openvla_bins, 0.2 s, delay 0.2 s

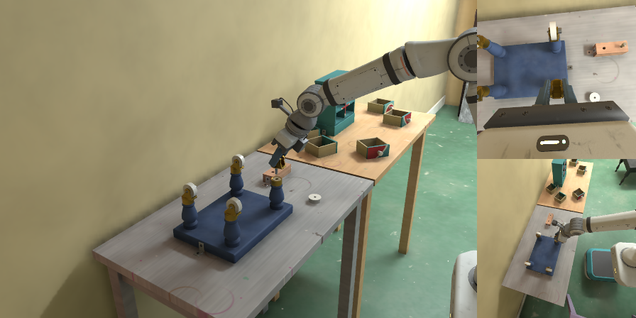R 109 3 1236, -37 67 64, 59 -36 72, 23. Camera 710, -4 -91 -42

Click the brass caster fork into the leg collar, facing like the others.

128 135 131 128 128 128 2
